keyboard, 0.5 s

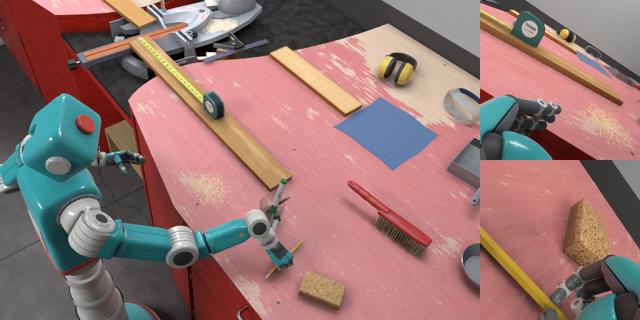R 169 1126 604, 11 99 4, 76 -6 -64, 1, tips 11 20 72, 13 33 73, 4 29 43, -6 27 39, -14 27 35. L -275 1075 895, 82 11 -57, -55 -13 -82, 63, tips 10 8 81, 14 -69 82, 3 -70 83, -8 -70 80, -19 -69 68. Camera 2052, 3 76 65, 100 -4 0

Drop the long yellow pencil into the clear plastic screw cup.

R> a3 r62 w11 k8 q4 l8 x1 ring -1 0 -1 little 0 1 -1
